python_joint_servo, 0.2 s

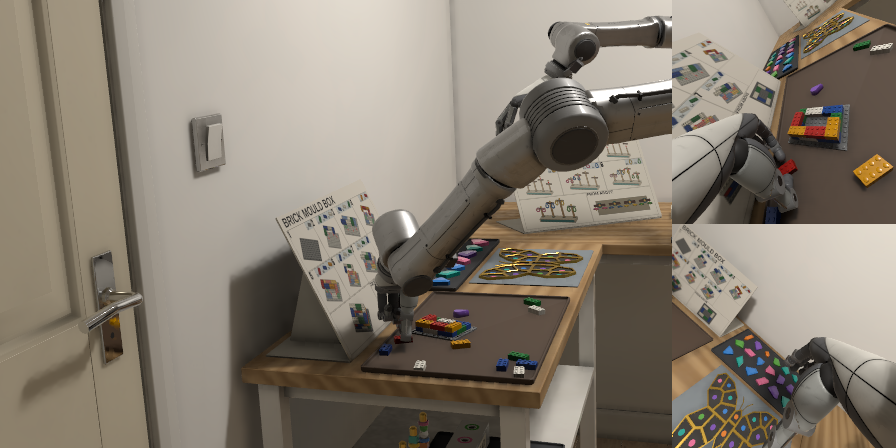R joints 34 103 -27 112 -93 58 -149, 526 -421 297, 0 0 -100, 100 0 0, 104, tips 9 -10 133, 25 112 135, 7 113 135, -11 113 131. L joints 84 38 -128 59 6 33 82, 739 137 14, 0 0 -100, -32 95 0, 11, tips 17 -32 122, 18 -70 123, 7 -47 80, -10 -43 71. Torso joints 723. Camera 469 1637 528, 24 -95 -19, -97 -23 -6
right.servo_j([0.597, 1.799, -0.466, 1.960, -1.616, 1.012, -2.607])
right.gripper.move(0.104)
right.move_thumb(0.009, -0.010, 0.133)
right.move_index(0.025, 0.112, 0.135)
right.move_middle(0.007, 0.113, 0.135)
right.move_ring(-0.011, 0.113, 0.131)
left.servo_j([1.460, 0.659, -2.236, 1.037, 0.111, 0.568, 1.433])
left.gripper.move(0.011)
left.move_thumb(0.017, -0.032, 0.122)
left.move_index(0.018, -0.070, 0.123)
left.move_middle(0.007, -0.047, 0.080)
left.move_ring(-0.010, -0.043, 0.071)
torso.move(0.723)

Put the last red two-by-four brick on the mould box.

left.servo_j([1.456, 0.656, -2.235, 1.030, 0.113, 0.570, 1.430])
left.move_thumb(0.016, -0.032, 0.122)
